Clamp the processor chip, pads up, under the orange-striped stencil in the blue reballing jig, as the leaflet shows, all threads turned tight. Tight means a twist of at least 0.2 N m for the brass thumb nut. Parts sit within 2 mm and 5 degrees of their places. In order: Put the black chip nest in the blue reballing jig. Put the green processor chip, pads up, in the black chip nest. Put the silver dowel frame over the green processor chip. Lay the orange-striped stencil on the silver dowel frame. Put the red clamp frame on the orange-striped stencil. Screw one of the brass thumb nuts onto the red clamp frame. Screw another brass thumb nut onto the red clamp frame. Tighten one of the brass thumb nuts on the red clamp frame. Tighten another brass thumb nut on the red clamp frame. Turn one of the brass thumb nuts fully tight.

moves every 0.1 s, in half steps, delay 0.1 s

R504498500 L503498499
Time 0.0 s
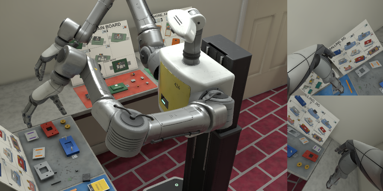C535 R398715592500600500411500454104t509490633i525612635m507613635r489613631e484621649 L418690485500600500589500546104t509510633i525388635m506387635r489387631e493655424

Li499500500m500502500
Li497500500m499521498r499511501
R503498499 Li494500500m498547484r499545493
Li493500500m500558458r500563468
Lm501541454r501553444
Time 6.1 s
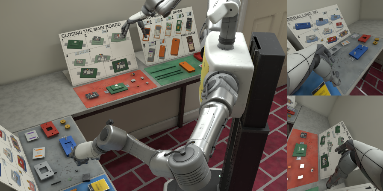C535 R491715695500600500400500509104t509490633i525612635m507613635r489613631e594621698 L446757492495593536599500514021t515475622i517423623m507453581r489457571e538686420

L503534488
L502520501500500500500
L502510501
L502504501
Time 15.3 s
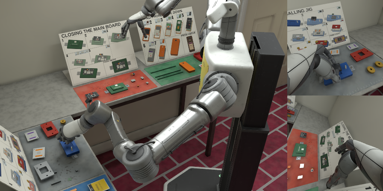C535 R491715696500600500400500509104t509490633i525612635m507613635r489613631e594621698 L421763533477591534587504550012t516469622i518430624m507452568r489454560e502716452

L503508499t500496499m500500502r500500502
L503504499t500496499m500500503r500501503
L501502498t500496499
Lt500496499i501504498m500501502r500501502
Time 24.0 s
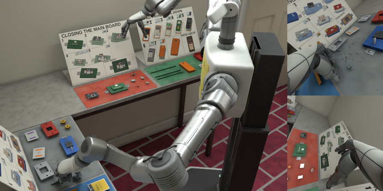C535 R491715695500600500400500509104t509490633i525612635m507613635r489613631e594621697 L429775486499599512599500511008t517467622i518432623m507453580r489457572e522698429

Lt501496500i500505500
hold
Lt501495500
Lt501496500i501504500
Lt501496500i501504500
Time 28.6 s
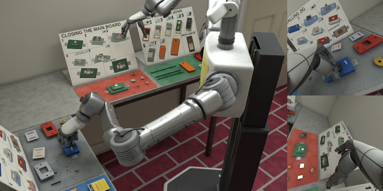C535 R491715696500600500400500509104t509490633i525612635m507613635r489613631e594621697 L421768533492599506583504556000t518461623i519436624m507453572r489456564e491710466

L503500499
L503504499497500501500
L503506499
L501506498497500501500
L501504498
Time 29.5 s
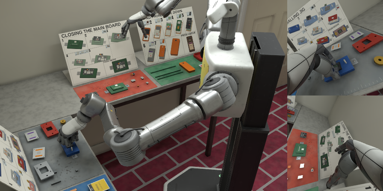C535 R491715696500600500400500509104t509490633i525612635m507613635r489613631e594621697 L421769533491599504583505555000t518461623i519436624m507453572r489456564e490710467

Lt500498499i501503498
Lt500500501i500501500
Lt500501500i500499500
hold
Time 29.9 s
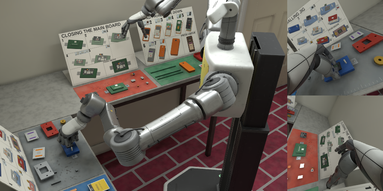C535 R491715696500600500400500509104t509490633i525612635m507613635r489613631e594621697 L421769533491599504583505555000t518461623i519436624m507453572r489456564e490711467

Lt500502500i500498500
Lt500503500
Lt499505500i499495500
Lt499506501i499494501
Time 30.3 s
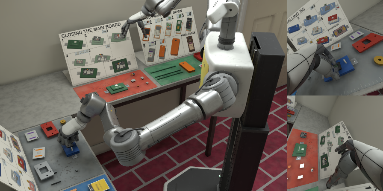C535 R491715696500600500400500509104t509490633i525612635m507613635r489613631e594621697 L421769533491599504583505555002t518462622i519435624m507453572r489456564e490711467

Lt499505501
Lt499504501
Li500501500
Li500502500m500500501r500500501
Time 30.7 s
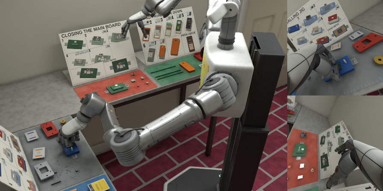C535 R491715696500600500400500509104t509490633i525612635m507613635r489613631e594621697 L421769533491600504583505555009t517467623i518430624m507453572r489456564e490711467

L501496498t500497499i500504498m500500508r500501506
L501492498t501495499i501505498m500500505r500500504
L501484498t500498500i500501500m500500506r500501505
L502474496e496484498
L500458496t499506500i499495500e497474492
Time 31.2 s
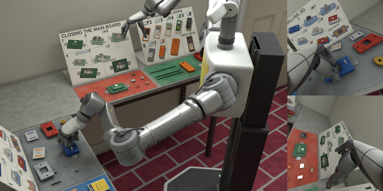C535 R491715696500600500400500509104t509490633i525612635m507613635r489613631e594621697 L421768533491600504583505555003t517463622i519434623m507453578r489456569e490710467

L498440490t499508500i499493500e496464489
L489438475504500502500t498511500i499490500
L476450452506500501500t498511500i499490500
L465470433508502502500t498511501i499489501
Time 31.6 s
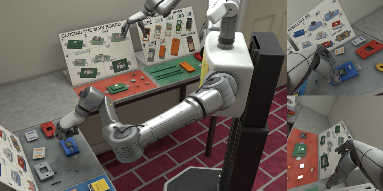C535 R491715696500600500400500509104t509490633i525612635m507613635r489613631e594621697 L419757530490599506583505556018t516473622i517425624m507453580r489457571e491702462

L457486421510502502500t498511505i499489505
L455500416512500503500t498509505i499491506e526488457
L455506416512500503500t499507504
L457512416512500503500t499502501
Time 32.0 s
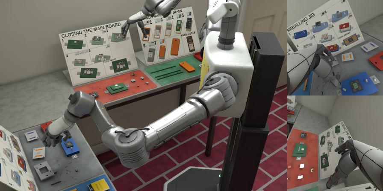C535 R491715695500600500400500509104t509490633i525612635m507613635r489613631e594621697 L411754516490599512583502555036t513485626i516412628m507453580r489457571e495700455

L461520423512502503500t500501501
L468528435510502502500
L474530451507500503500
L485530471
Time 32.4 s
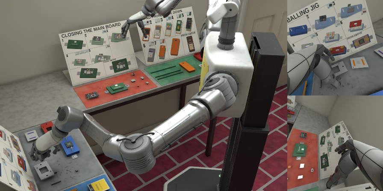C535 R491715695500600500400500509104t509490633i525612635m507613635r489613631e594621697 L402759500489597520584498554039t513488628i516411630m507453580r489457571e500702449

L494528489
L502520496
L503512499
L503506499
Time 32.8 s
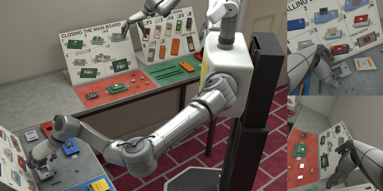C535 R491715695500600500400500509104t509490633i525612635m507613635r489613631e594621697 L400764498488597521584498554040t513488628i516411630m507453580r489457571e501704449

hold
hold
hold
L503500499
hold
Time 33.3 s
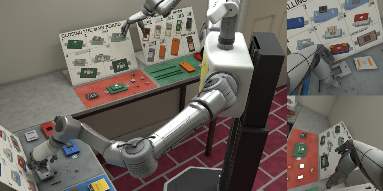C535 R491715695500600500400500509104t509490633i525612635m507613635r489613631e594621697 L400765498488597521584499555040t513488628i516411630m507453580r489457571e501705449

hold
hold
L501510498e496500505
L502522496
L502526496
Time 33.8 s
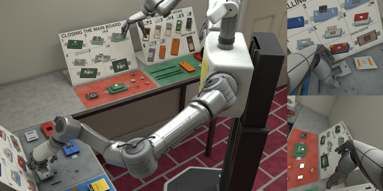C535 R491715695500600500400500509104t509490633i525612635m507613635r489613631e594621697 L400767497488597521584499555040t513488628i516411630m507453580r489457571e501705449

L503522497t501497498i501502498
L504514500t501494494i500505495
L504508500i500505495
L503506499i500505496
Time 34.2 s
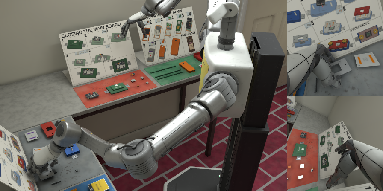C535 R491715695500600500400500509104t509490633i525612635m507613635r489613631e594621697 L400771497488597521584499555035t514485626i516414628m507453580r489457571e501707450

L501506498t501498499i501505498
hold
Li500504500
Lt499497503i500504499
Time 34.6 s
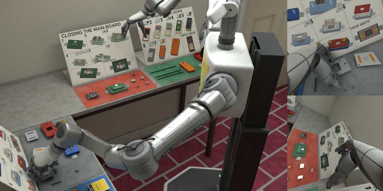C535 R491715695500600500400500509104t509490633i525612635m507613635r489613631e594621697 L400772497488597521584499555030t514482623i517419624m507453580r489457571e501708450

L503498499t500489501i501512497m500500497r500499497
L502492501t501481498i503518493r500500497
L502486501t501479496i503520493m500500496r500500497
L502478501t502478494i504521493m500500497r500500497
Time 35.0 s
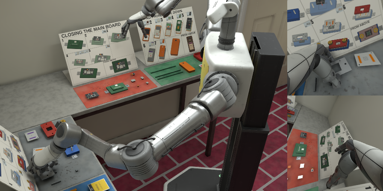C535 R491715695500600500400500509104t509490633i525612635m507613635r489613631e594621697 L400771497488597521584499555029t514482625i517420623m507453577r489457569e501707450

L503472499t502478494m500500497r500500497
L502466501t502478494i503520493m500500497r500500497
L501466498t502478494m500500497r500499497
L501474498t502478494m500500497r500499497
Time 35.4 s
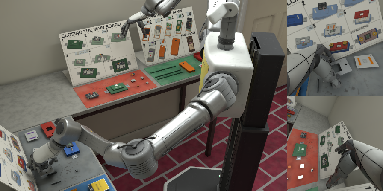C535 R491715695500600500400500509104t509490633i525612635m507613635r489613631e594621697 L400767497488597521584499555029t514482625i518420624m507453574r489457565e501705449

Lt502478494m500500497r500499497
L502496501t502478494m500500497
Lt502478494m500499497r500499498
Lt502478494
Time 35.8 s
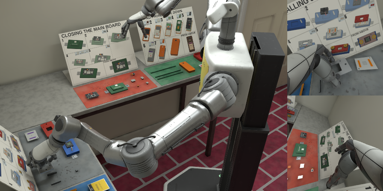C535 R491715695500600500400500509104t509490633i525612635m507613635r489613631e594621697 L400764497488597521584499555029t514482625i517420624m507453570r489455562e501704448

Lt502478494i503520493m500499499r500498499
L503494499t502478494
L503480499t502478494
L506466505t502478494
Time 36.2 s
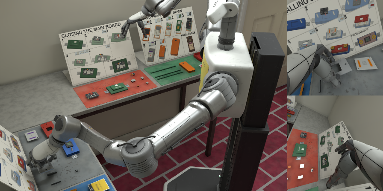C535 R491715695500600500400500509104t509490633i525612635m507613635r489613631e594621697 L400763497488597521584499555030t514482625i517420624m507452568r489453560e501704448

L520460533504502502500t502478494e496478498
L535462562508504502500t502478494
L547468583510504502500t502478494
L552478592510506502500t502478494
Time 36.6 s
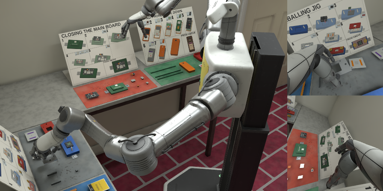C535 R491715695500600500400500509104t509490633i525612635m507613635r489613631e594621697 L405756506487596524585498553030t514482625i517420624m507452568r489453560e501700448

L555486596510506502500t502478494
L554492593510506502500t502478494e486516522
L549508584511504501500t502478494e487522523
L539524569508504502500t502478494e489528524
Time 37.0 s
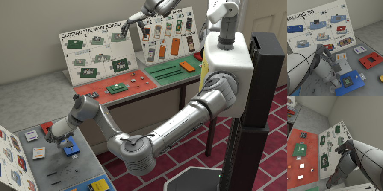C535 R491715696500600500400500509104t509490633i525612635m507613635r489613631e594621697 L416754525486594531587496550030t514482625i517420624m507452568r489453560e500703450

L525534540t502478494
L511534514t503478494
L502526501t503478494i503520494
L501514498t503478494
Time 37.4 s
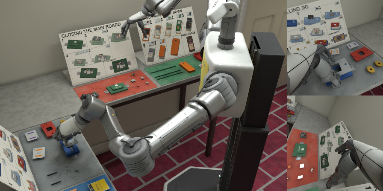C535 R491715696500600500400500509104t509490633i525612635m507613635r489613631e594621697 L420760533486593534587495549030t514482625i517420624m507452568r489453560e499708453

L503506499t503478494
L503504499t503478494i503520493
Lt503479494
Lt503479494
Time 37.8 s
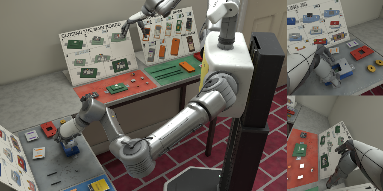C535 R491715696500600500400500509104t509490633i525612635m507613635r489613631e594621697 L420762533486593534587495549030t514482624i517420625m507452568r489453560e499710454

L501498498t503479494
Lt503479494
Lt503479494
Lt503479494
Lt503479494
Lt503479494
Lt503479494
L503502499501498503500
L505506498500498504500
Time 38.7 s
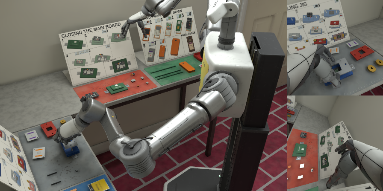C535 R491715696500600500400500509104t509490633i525612635m507613635r489613631e594621697 L420762533485593534587496549030t514481624i517419625m507452568r489453560e499710453

L505508498498498504500
L503508499
L502510501
L503510499
